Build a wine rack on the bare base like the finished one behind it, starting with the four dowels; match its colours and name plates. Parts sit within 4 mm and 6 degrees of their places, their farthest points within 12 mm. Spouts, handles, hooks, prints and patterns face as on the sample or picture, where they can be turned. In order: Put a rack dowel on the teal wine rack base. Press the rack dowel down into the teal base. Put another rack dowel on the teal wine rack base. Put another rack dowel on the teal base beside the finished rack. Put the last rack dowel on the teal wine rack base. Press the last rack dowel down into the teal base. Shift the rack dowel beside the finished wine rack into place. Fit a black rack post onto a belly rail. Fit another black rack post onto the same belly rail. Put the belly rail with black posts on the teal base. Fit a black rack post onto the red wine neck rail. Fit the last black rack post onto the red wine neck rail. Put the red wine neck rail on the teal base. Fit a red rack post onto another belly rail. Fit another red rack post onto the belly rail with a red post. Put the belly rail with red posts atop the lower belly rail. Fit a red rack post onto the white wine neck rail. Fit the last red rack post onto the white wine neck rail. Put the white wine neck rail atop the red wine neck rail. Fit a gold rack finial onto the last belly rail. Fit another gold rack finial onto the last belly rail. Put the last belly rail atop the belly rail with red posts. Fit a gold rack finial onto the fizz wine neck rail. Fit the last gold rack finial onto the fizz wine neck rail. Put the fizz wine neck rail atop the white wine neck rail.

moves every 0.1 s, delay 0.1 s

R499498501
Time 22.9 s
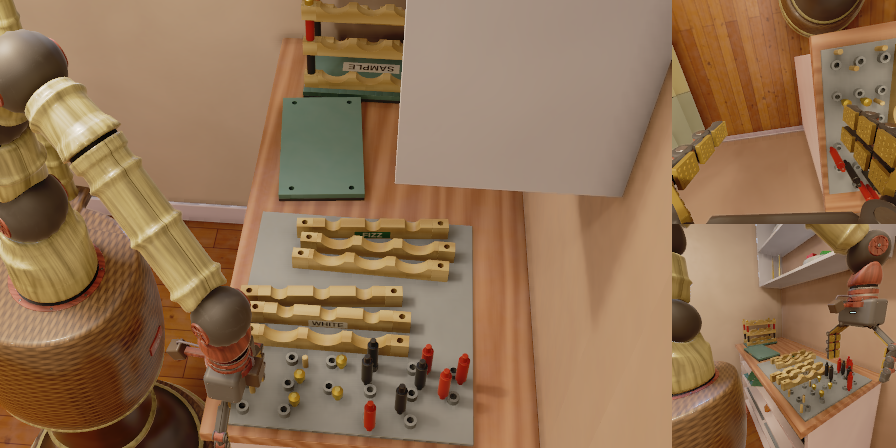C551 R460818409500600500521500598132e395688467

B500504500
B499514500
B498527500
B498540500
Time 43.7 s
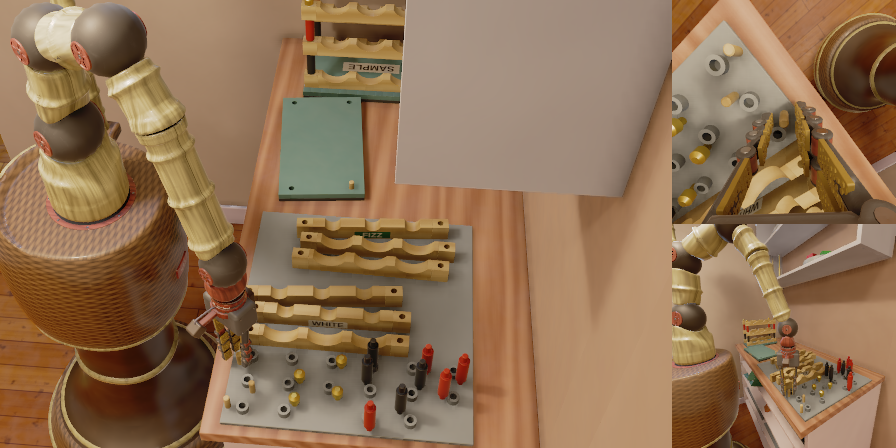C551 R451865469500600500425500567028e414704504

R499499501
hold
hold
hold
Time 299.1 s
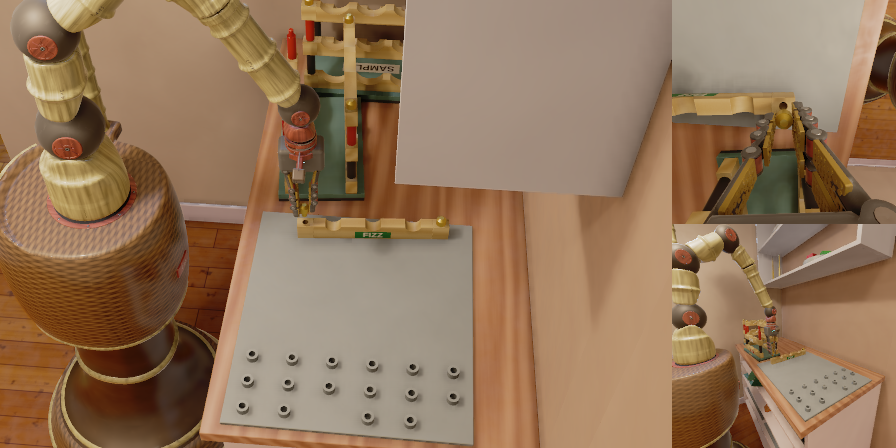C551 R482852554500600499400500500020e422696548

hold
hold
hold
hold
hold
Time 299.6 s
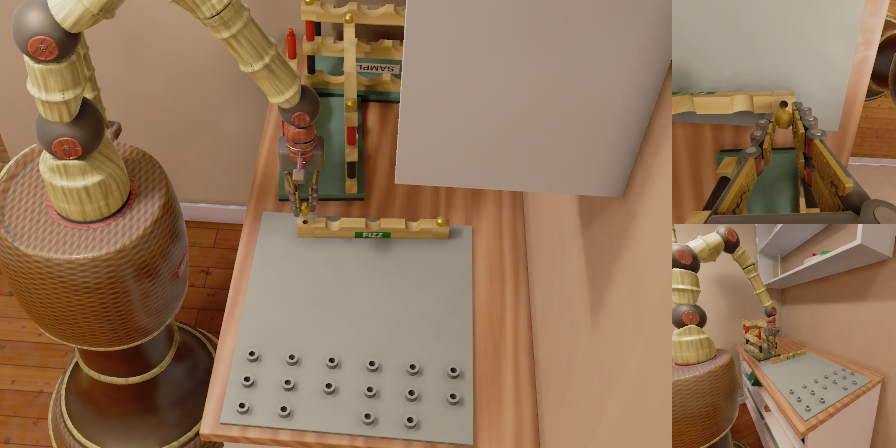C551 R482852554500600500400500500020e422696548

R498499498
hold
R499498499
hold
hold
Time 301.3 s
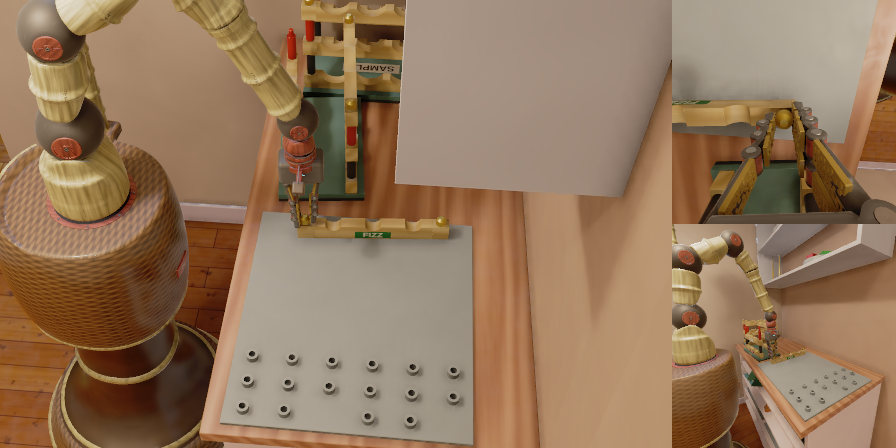C551 R482860552501600500400501499020e427700548

R495512499
hold
hold
R497505499
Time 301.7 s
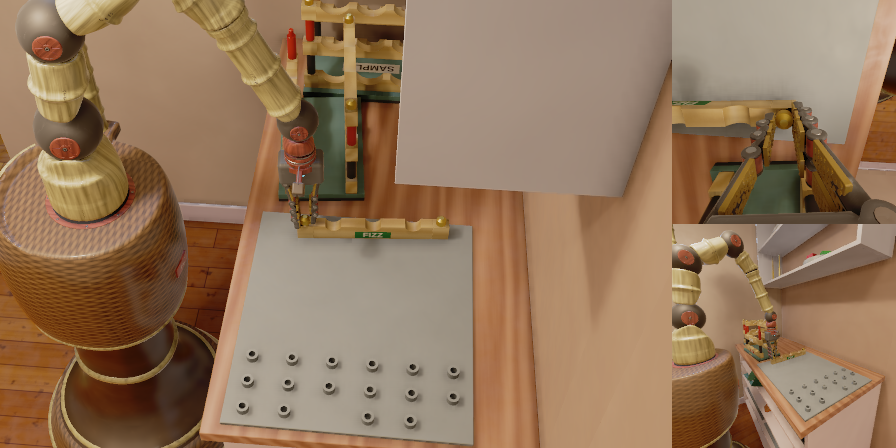C551 R482860552501600500400501500020e428701548

R499500499500500500511
R499498499
hold
hold
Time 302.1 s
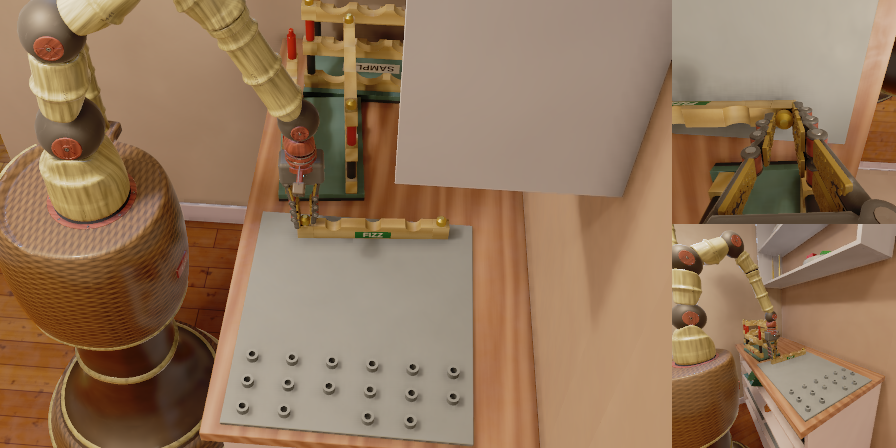C551 R482860552501600499400501500023e427700548

hold
hold
R499497500500500500511
R499492500
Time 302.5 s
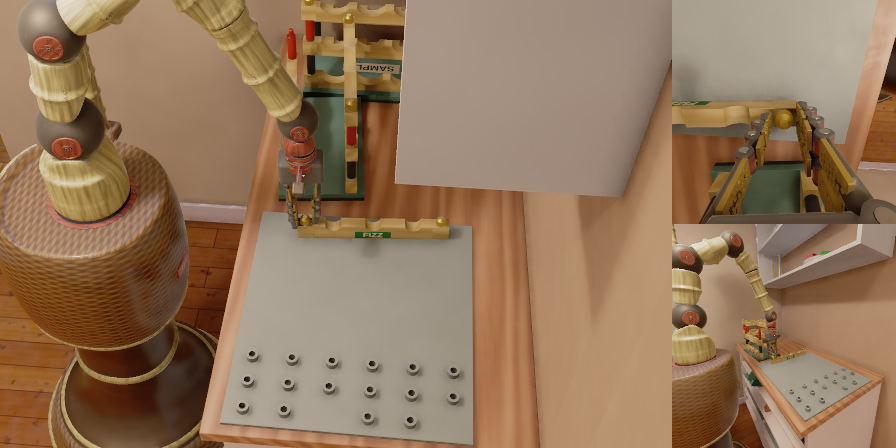C551 R482860552501600499400501500032e427700548

R499485499500502500500
R500482499500508500500
R502482499501515500500
R506484499501518500500
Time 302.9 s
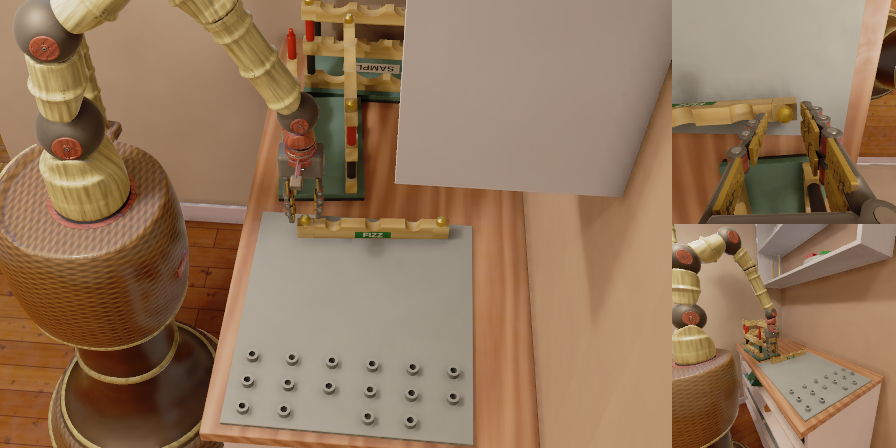C551 R482854552501600499400501508042e424698548

R509487499500518500500
R513490499500518500500
R515492499500518500500
R516495499500518500500
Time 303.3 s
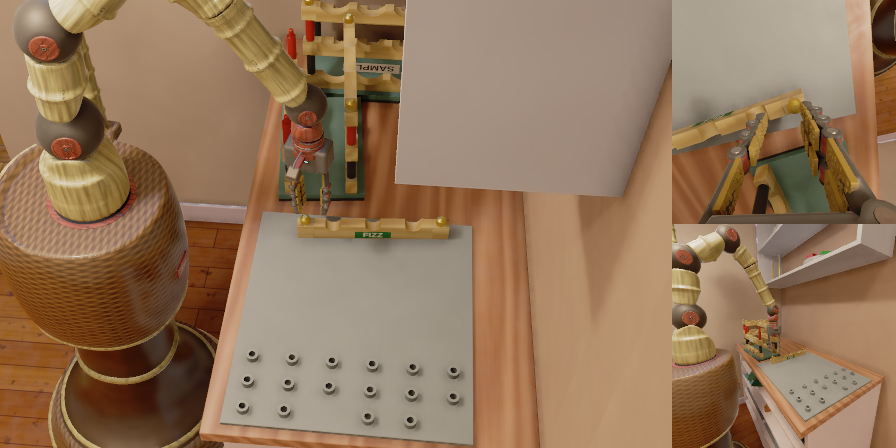C551 R487849552501600500406501534042e423696547

R514498499500518500500
R515499499501518500500
R516499499501518500500
R515500499500518500500
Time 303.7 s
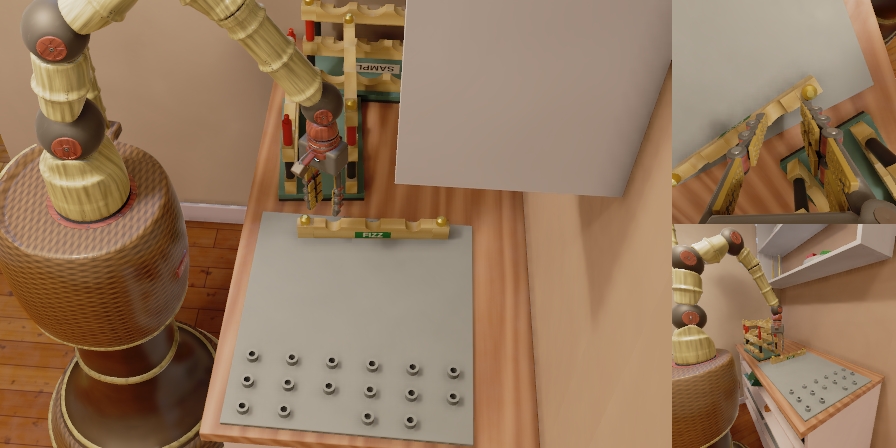C551 R494849552500600500418500558042e427698547

R516501499500518499500
R515502499500518499500
R515502499500518500500
R514503499500518500500
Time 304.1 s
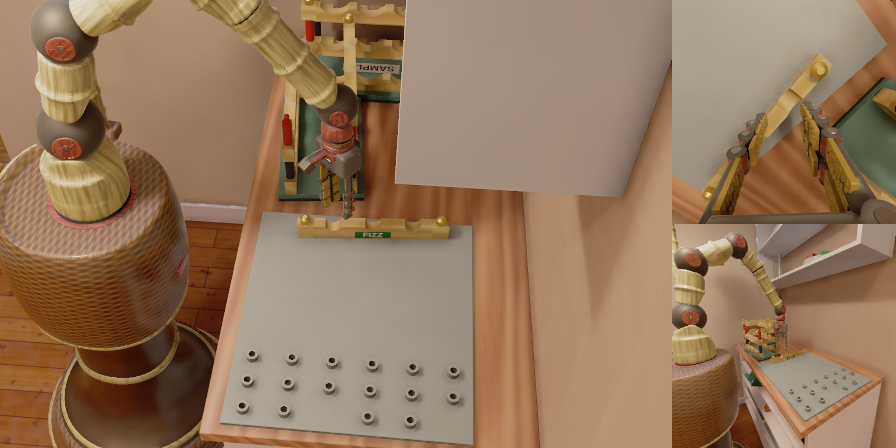C551 R501850552500600499437501578042e432700547

R515503499501518499500
R515503499501518499500
R515503499500518500500
R515503499500518500500
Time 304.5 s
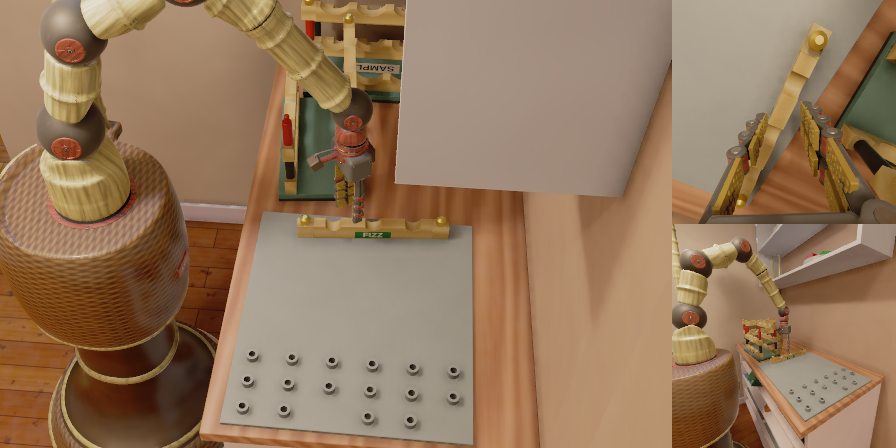C551 R508852552500600500460500592042e437704547

R514503499500518500500
R514504499500518499500
R514504499500518499500
R513503499501516499500
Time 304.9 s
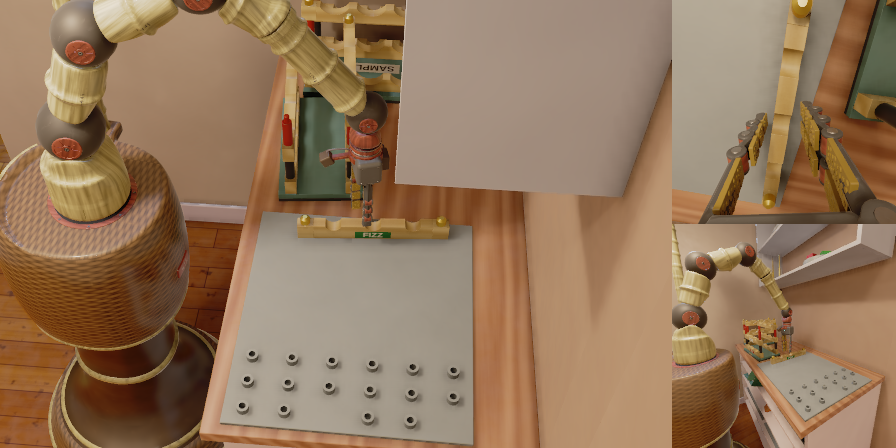C551 R515855552500600500486500599042e442708547

R511503499501514500500
R506501499500508500500
hold
R499498500500500499500
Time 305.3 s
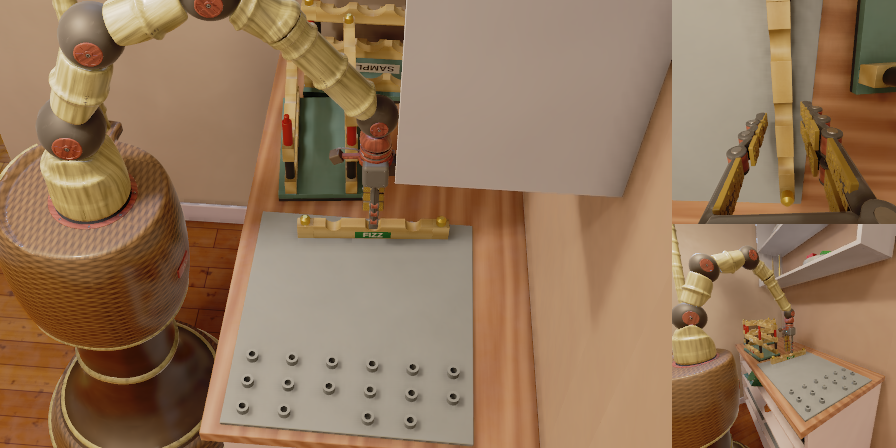C551 R519856551499600500502500600042e446711547

hold
R499499499
R499505499
R499513498
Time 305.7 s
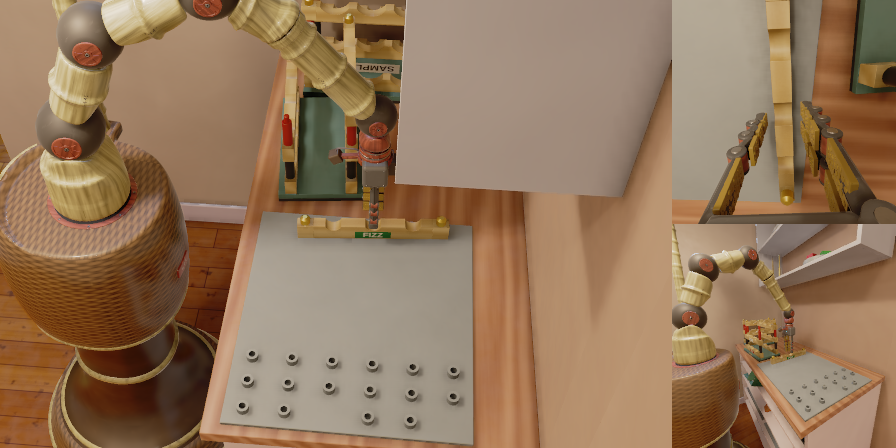C551 R519856551500600500502500600042e446711547

R499520499
R499521499
R498519499
R499515499
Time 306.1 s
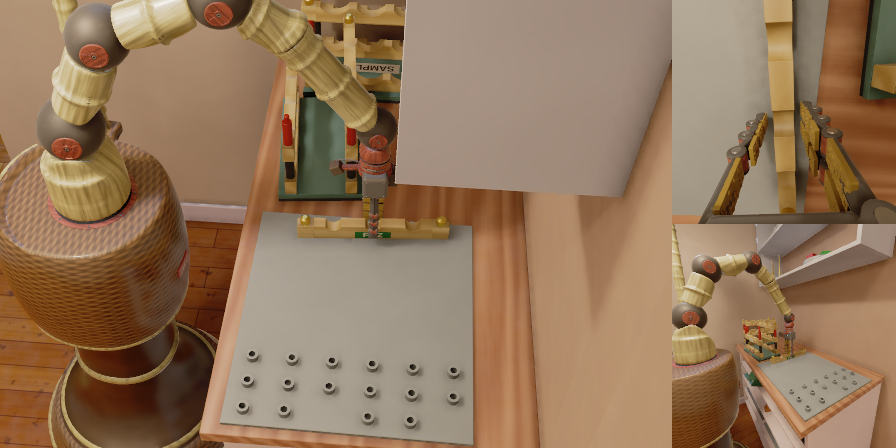C551 R519865551500600500502500600042e450715547

R498508499
hold
hold
R499498500500500500460
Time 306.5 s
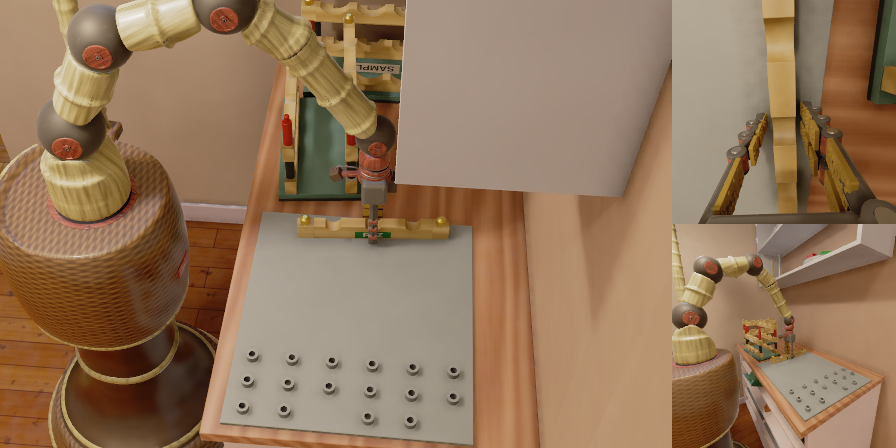C551 R519869551500600500502500600042e452718547

R500498500500500500460
R500498499500500500460
hold
R498499499500500500460
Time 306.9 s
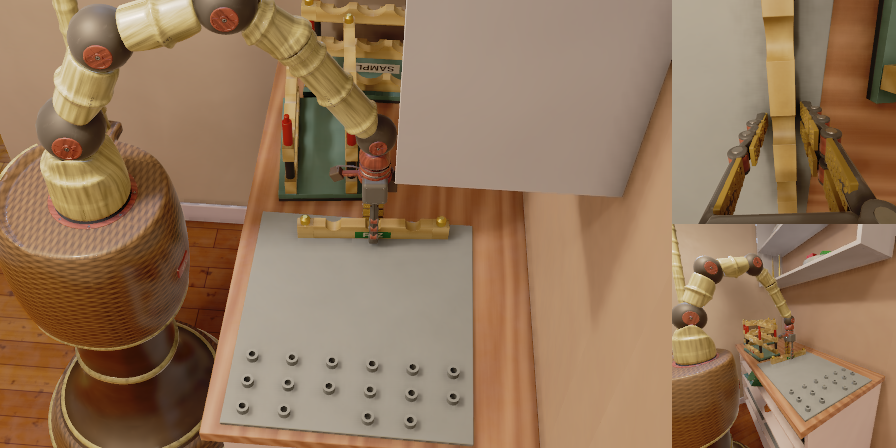C551 R519869551500600500502500600038e452718547

hold
hold
hold
hold
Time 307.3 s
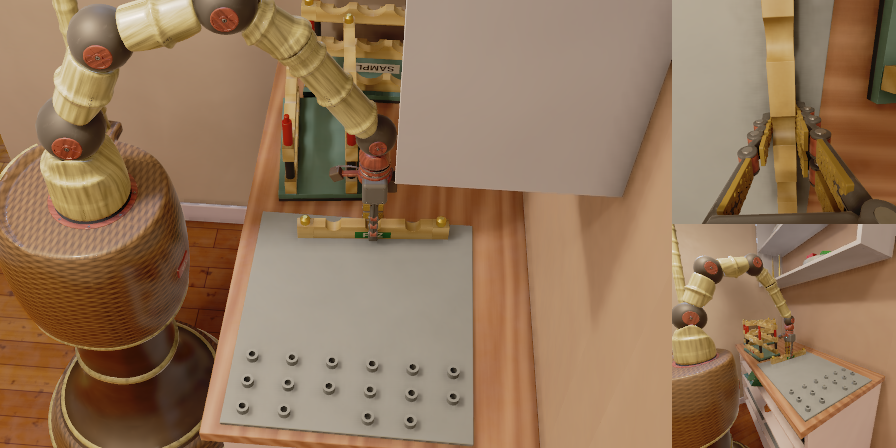C551 R519869551500600500502500600025e452718547

hold
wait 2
R499489500
R499477500501501500500
R500460499500506499500
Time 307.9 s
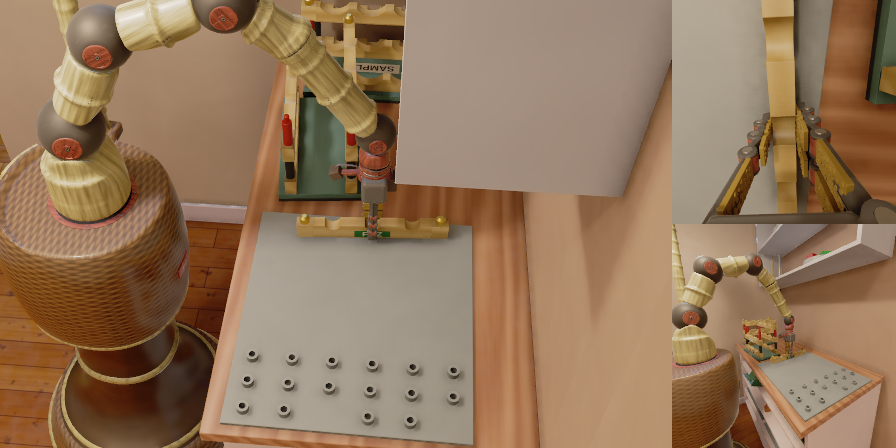C551 R519867551500600500502500600025e451717547

R499448499500511500500
R499442499500514500500
R499440500500516500500
R499440500500517500500
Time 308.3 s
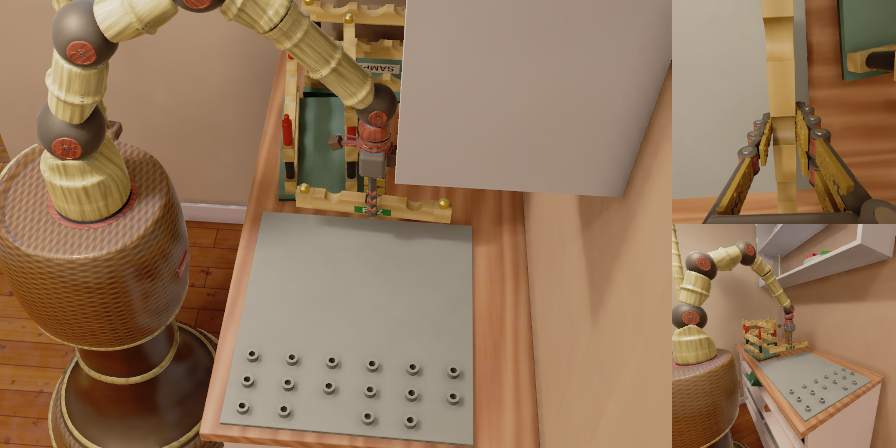C551 R519846551500600500519500598025e442706547

R498440501500518500500
R496441505501518501500
R493441509501518501500
R489443516500517500500
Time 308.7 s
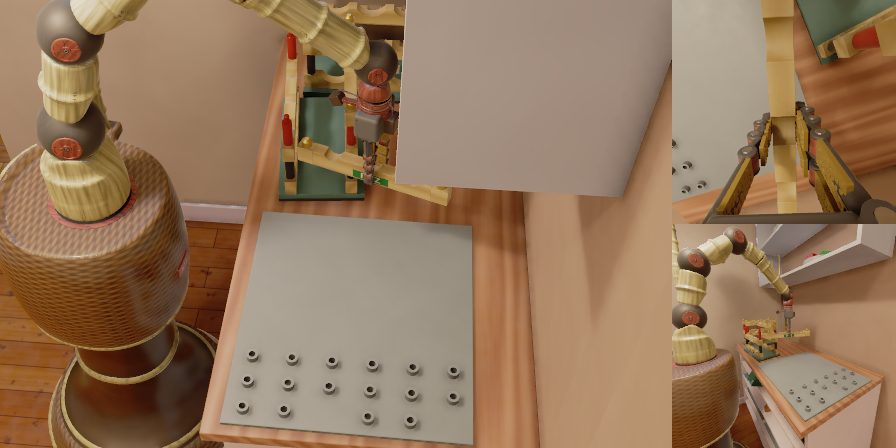C551 R518822553500600500544500590025e431696547

R484447522500517500500
R480453529500518500500
R477459534500518501500
R474466539500517501500
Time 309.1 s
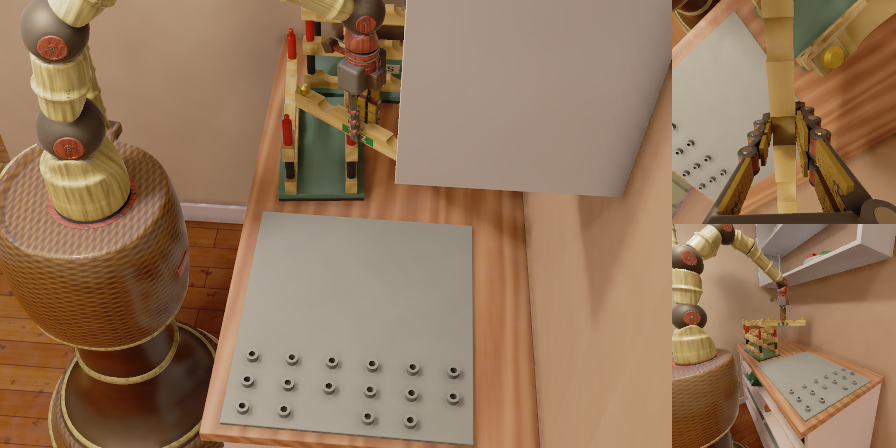C551 R511802563501600500566500575025e418687549

R472473543501517500500
R469481545501517500500
R468485546501517501500
R468488547501518501500
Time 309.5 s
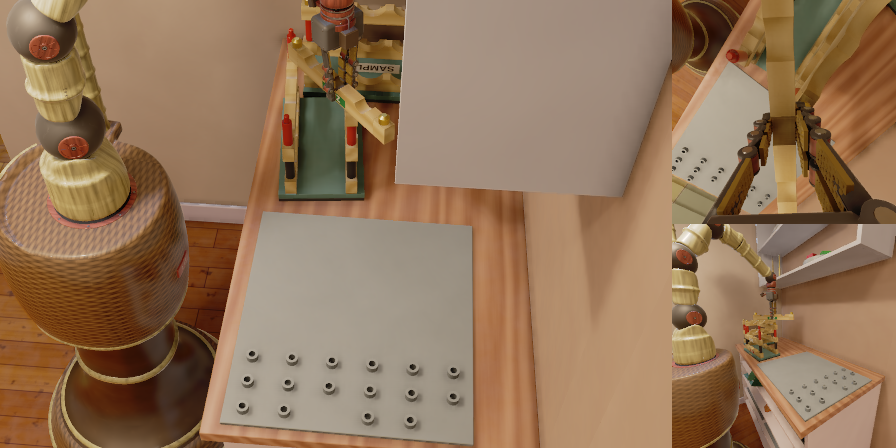C551 R499792582501600499583500555025e406683553

R468490548501518500500
R468491548501517500500
R467491548501517500500
R468492548502517501500
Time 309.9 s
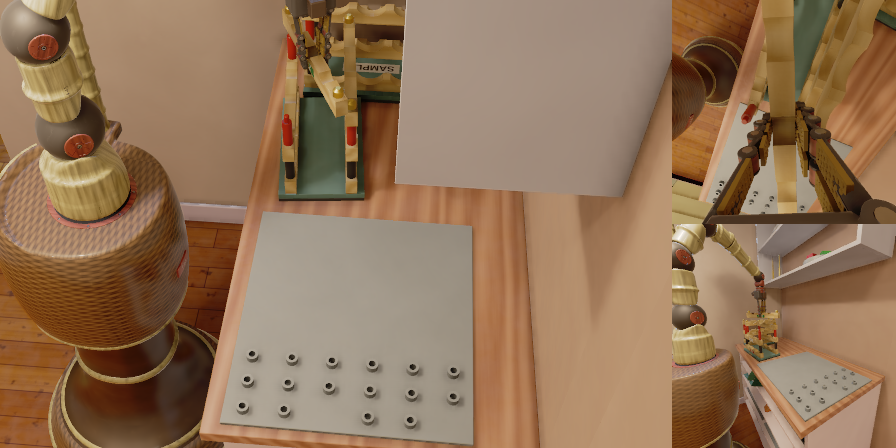C551 R486789602501600499595500532025e399681556

R468494548502517501500
R468499547501518500500
R468504547501517500500
R471512543501510501500
